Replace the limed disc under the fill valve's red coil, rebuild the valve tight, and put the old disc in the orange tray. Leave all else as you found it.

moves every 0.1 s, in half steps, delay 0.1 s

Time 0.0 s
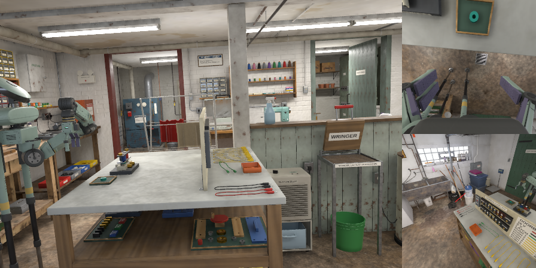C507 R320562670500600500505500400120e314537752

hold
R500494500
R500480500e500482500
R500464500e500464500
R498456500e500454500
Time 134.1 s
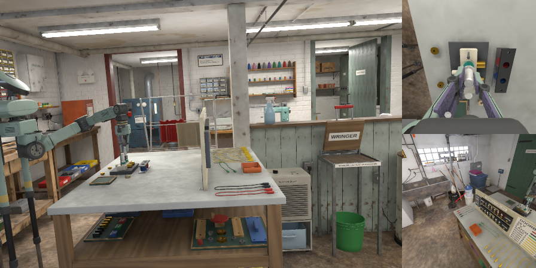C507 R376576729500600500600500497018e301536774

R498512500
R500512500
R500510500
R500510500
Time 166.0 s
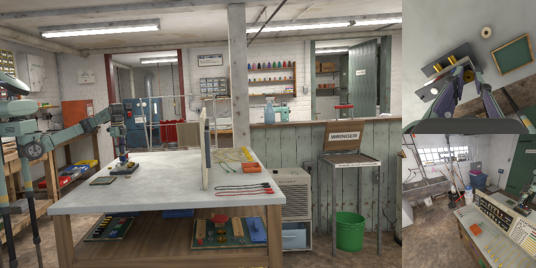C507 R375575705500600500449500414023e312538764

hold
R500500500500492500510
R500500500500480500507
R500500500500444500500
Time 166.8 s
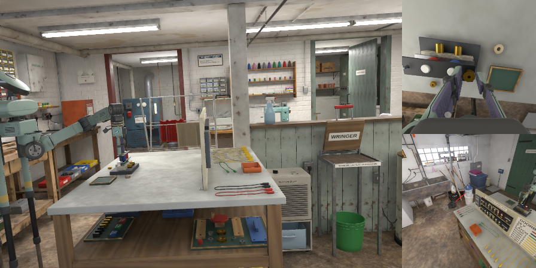C507 R375574705500600500520500402030e310535764

R500500500500382500500
R500500500500382500500
R500500500500382500500e496490499
R500500500500382500500
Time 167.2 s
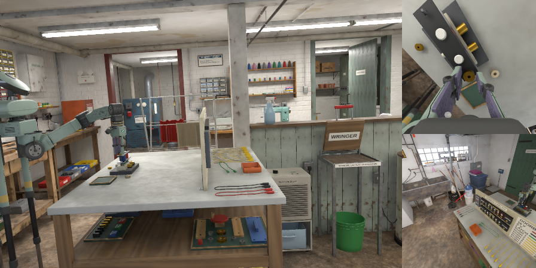C507 R375575705500600500588500452030e308528762

R500500500500384500500e500502502
R500498500500382500500e500504502
R500500500500380500500e498500502
R500500500500382500500e500502502
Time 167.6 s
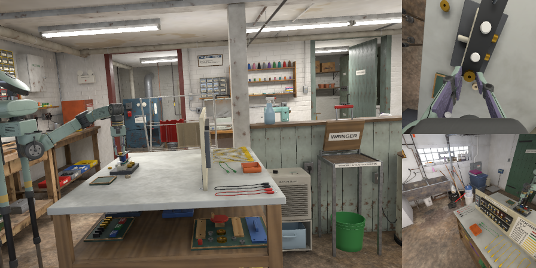C507 R375574705500600500593500537030e307528763

R500500500500382500500e500502502
R500502500500384500500e500506502
R500500500502382500500
R500500500502382500500e502504500
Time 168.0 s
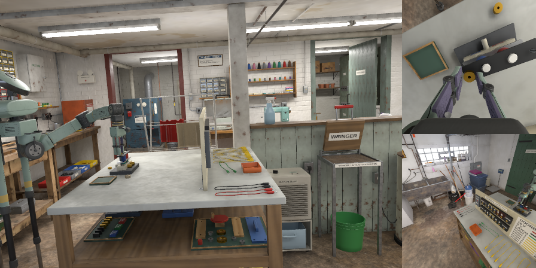C507 R375575705500600500532500595030e307529763

R500498500500380500500
R500502500500382500500e500506502
R500500500500384500500e500502502
R500500500500382500500e500502502
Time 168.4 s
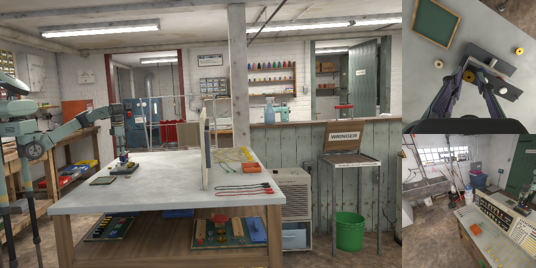C507 R375575705500600500447500585030e307528763

R500498502500382500500e500500500
R500500500500382500500e498496498
R500500500500382500500e502502500
R500500500500382500500
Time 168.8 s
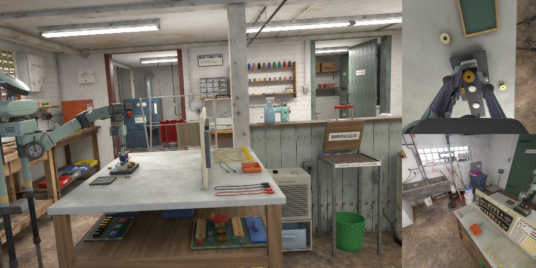C507 R375574705500600500401500513030e307528763

R500500500500390500500e495484495
R500500500500432500500
R500500500500476500500
hold
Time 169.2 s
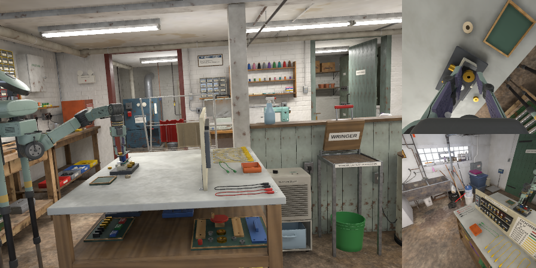C507 R375575705500600500412500452030e306526762

R500500500500500500500
hold
R500500500500500500489
R500500500500502500500
R500500500500506500500
R500500500500514500500
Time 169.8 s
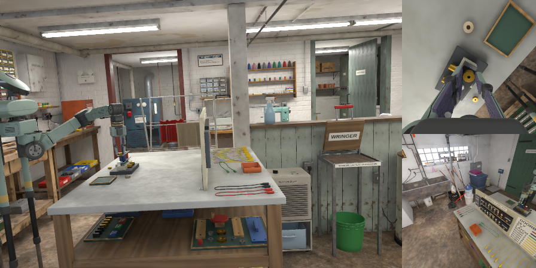C507 R375575705500600500412500452024e306526762

R500500500500528500500
R500500500500560500500
R500500500500590500500
R500500500500606500500
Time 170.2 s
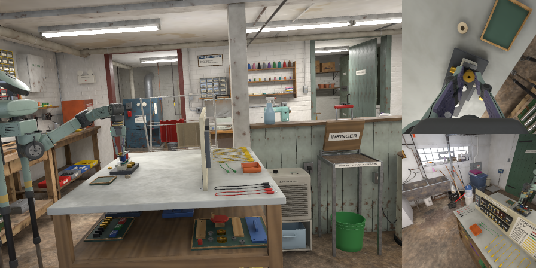C507 R375575705500600500403500475023e307528763

R500500500500608500500
R500500500500610500500
R500500500500610500500
R500500500500610500500e512530502
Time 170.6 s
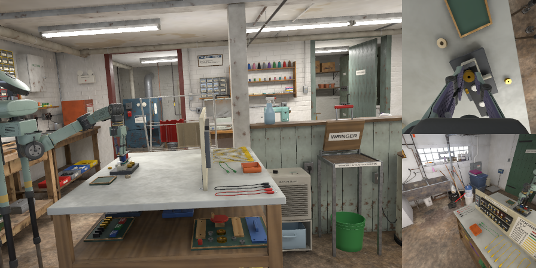C507 R375575705500600500414500551023e309533763

R500500500500606500500
R500500500500606500500
R500500500500610500500e498496500
R500500500500608500500
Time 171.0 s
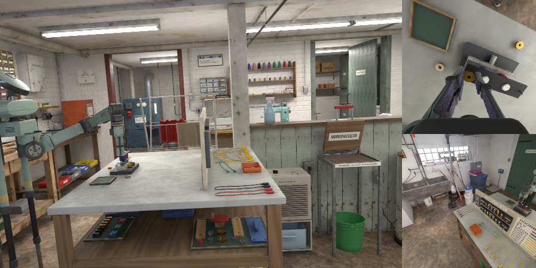C507 R375575705500600500477500597023e311538764

R500500500500608500500
R500500500500610500500e498496500
R500500500500608500500
R500500500500608500500
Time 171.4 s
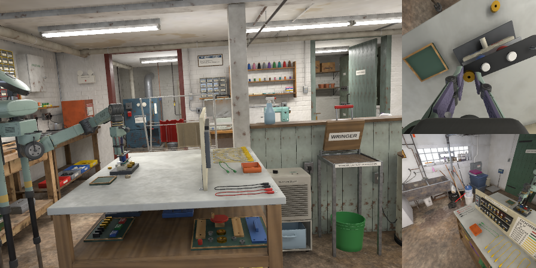C507 R375575705500600500554500584023e311538764

R500500500500608500500e498492498
R500500500500608500500
R500500500500606500500
R500500500500610500500e502498498
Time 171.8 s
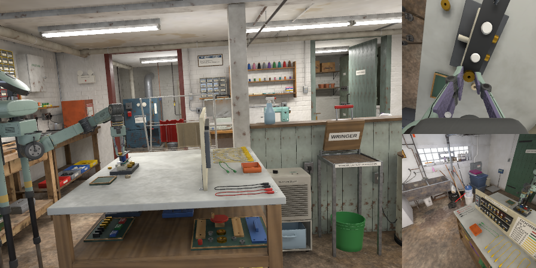C507 R375575705500600499598500519023e311538764

R500500500500608500500e496486499
R500500500500608500500
R500500500500610500500e500498500
R500500500500608500500e498492498
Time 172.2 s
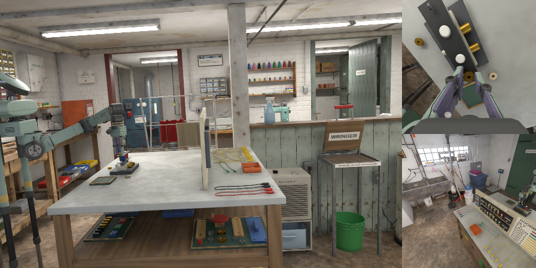C507 R375575705500600500582500443023e311538764

R500500500500606500500
R500500500500608500500e504508499
R500500500500608500500e498494500
R500500500500608500500
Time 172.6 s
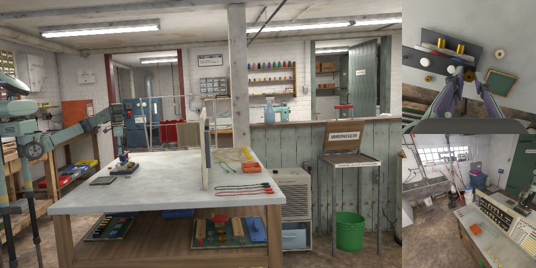C507 R375575705500600500515500401023e311538764

R500500500500600500500
R500500500500564500500
R500500500500524500500
hold
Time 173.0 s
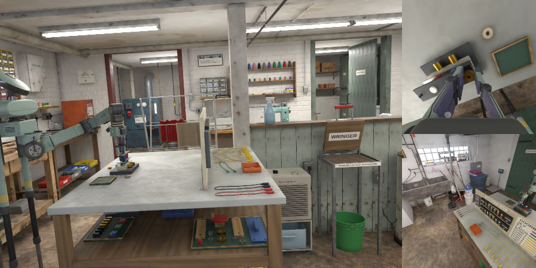C507 R375575705500600500451500413023e312539764

hold
R500500500500494500510
R500500500500480500507
R500500500500442500500
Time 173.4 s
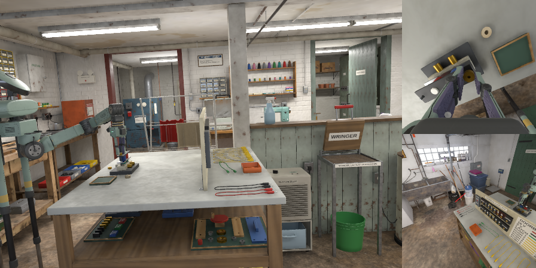C507 R375575705500600500450500413023e312539764

R500500500500404500500
R500500500500386500500e488470500
R500500500500384500500
R500498500500380498500
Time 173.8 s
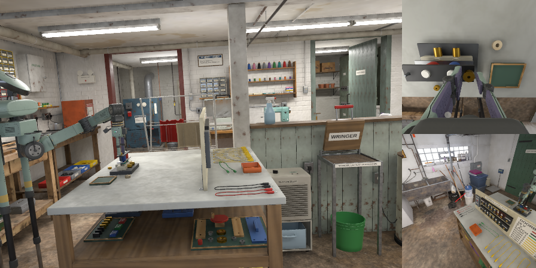C507 R375575705499600500508500400030e310536764

R500500500500382500500
R500500500500380500500
R500500500500382500500
R498500500500380500500e496492499
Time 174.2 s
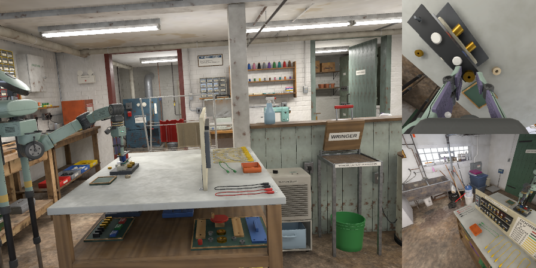C507 R375575705500600500582500442030e308529763

R500500500500380500500e500502500
R500500500500384500500e502508502
R500498500500382500500
R500500500500382500500e500504502
